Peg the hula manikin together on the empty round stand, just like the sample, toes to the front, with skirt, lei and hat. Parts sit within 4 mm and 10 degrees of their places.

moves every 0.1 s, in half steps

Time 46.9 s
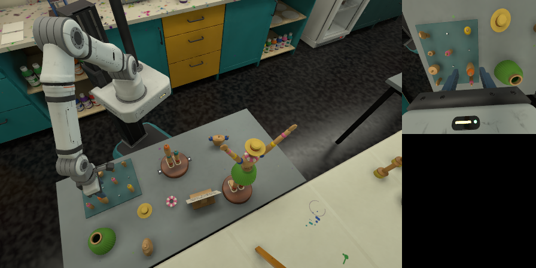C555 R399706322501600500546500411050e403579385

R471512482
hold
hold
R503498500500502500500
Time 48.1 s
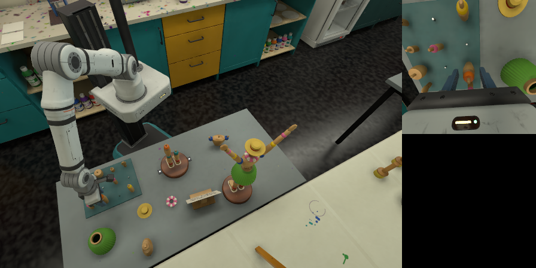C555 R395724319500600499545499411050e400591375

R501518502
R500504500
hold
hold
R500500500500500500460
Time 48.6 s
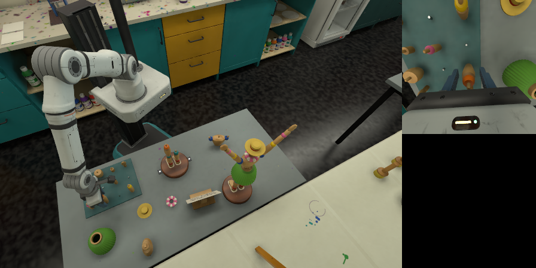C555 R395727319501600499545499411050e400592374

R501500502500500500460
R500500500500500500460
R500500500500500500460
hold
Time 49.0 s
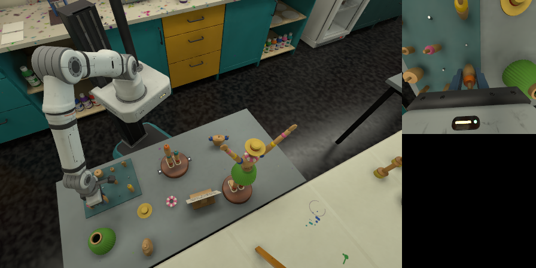C555 R395727319501600499545499411030e400592374

hold
R501490502
R502470503
R511448514
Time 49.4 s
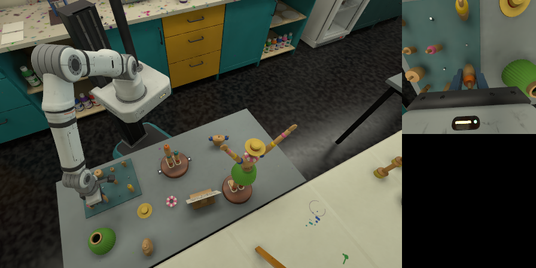C555 R395725320501600499545499411028e400590375

R531434539
R549432563
R562438579
R568446584
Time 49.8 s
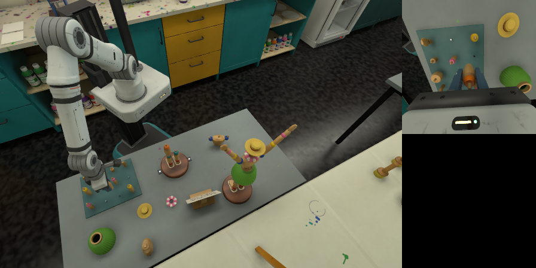C555 R405710332500600498545498411028e406577388

R571454587
R573458590503500500500
R576462591
R577464589
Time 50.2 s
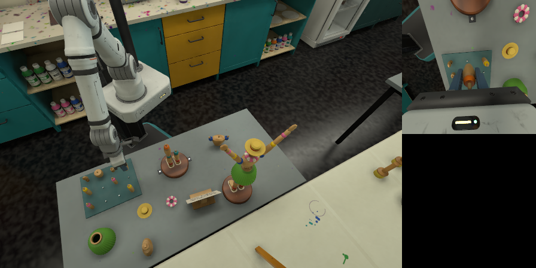C555 R421701351500600499545499411028e414566404

R579468588
R582470586502498499500
R585472583
R589474578
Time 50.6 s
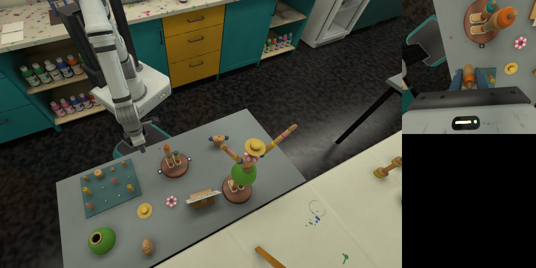C555 R436695367500600499546499411028e420559420

R595478573
R600482556
R602488527
R593494493
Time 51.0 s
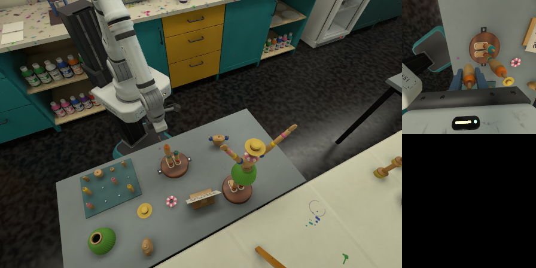C555 R459690381500600499546499411028e426558427

R571500465502500499500
R546502459
R522502473
R507500492500500500500
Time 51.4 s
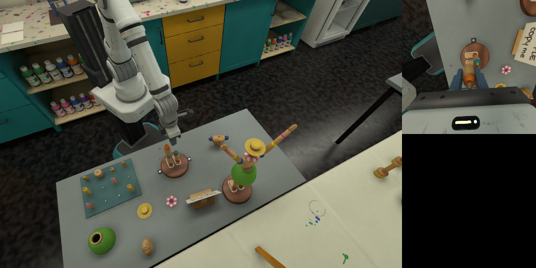C555 R470690375500600500546500411028e433561422

hold
hold
R506502488
R512504476497500500500
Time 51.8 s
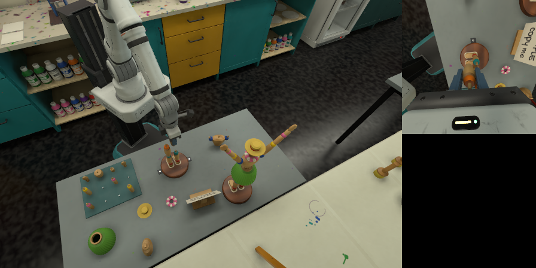C555 R470690374500600500546500411028e433561421

R515506473
R511508479
R506508485
R502510493
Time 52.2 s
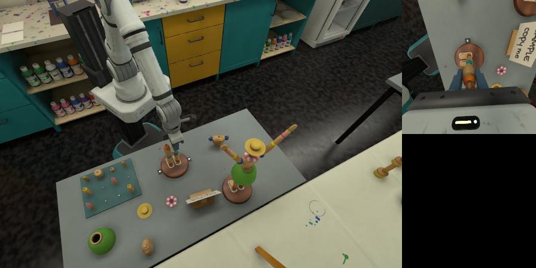C555 R473692369500600499546499411028e436563418

R502512499
R501514502
R500514500
R500514500
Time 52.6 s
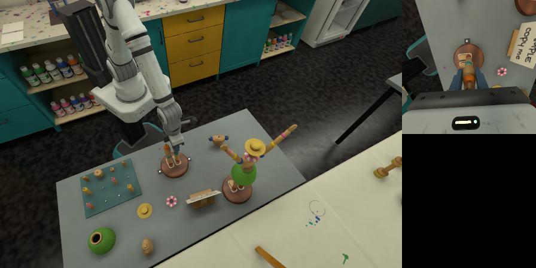C555 R473695369500600499546499411028e437564416

R500512500
R500510500
hold
R498502501
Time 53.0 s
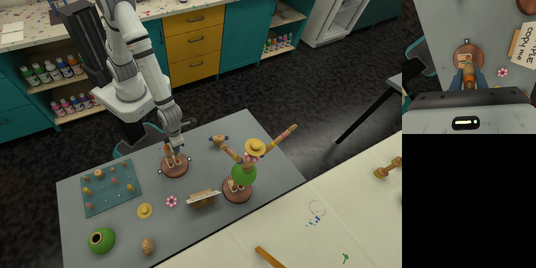C555 R473697369500600499546499411028e438565415

hold
hold
R500502500502500499534
hold
hold
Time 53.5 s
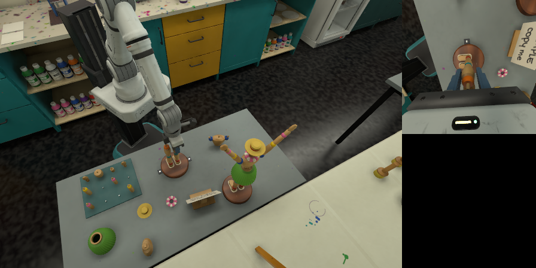C555 R473697369501600499546499411034e438565415

hold
R498500501
hold
hold
hold
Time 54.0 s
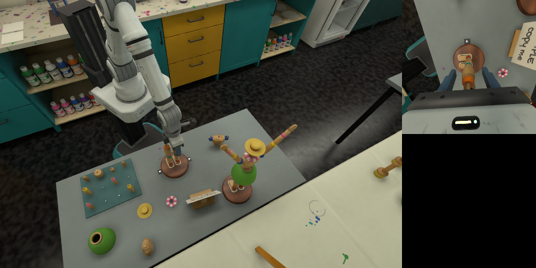C555 R473697369501600499546499411062e438565414

R500484500
R500456500
R500428500500498500500
R499410498500494500500
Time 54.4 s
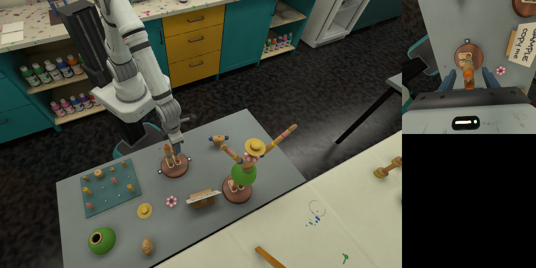C555 R473691369501600499546499411062e434562419

R495416481500482500500
R486438453500464500500
R478468423501452502500
R474494401501446502500
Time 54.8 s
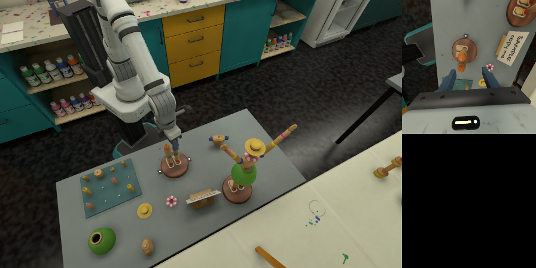C555 R470675359501600499566499425062e429560421

R472516390500444500500
R471530388500446500500
R473540391500448500500
R477546393498450501500
